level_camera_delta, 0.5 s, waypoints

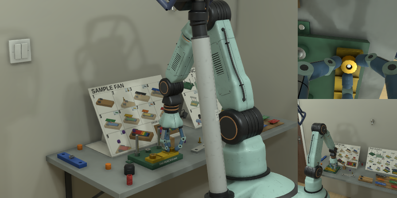R 85 636 1686, 0 100 1, 32 1 -95, 25, tips 0 -19 147, 20 12 147, -17 10 146. Base. Camera 685, 0 25 97, 100 0 0

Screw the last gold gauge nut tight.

R500501500500611501481t500509495i485493493m509495494 B500500500
